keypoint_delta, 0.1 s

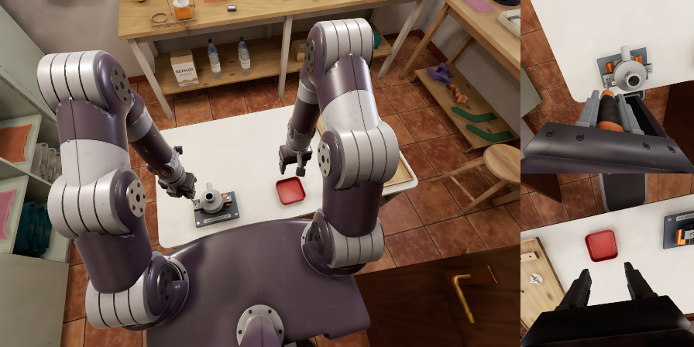R 111 734 397, 0 100 -1, -97 0 -24, 60. L -247 736 301, 0 100 1, 99 1 -17, 30. Base. Head -13 63. Camera 959, 0 89 45, 100 0 0

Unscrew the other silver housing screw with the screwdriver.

R500500499500499500500499500 L499495499471501502531501497 B500500500
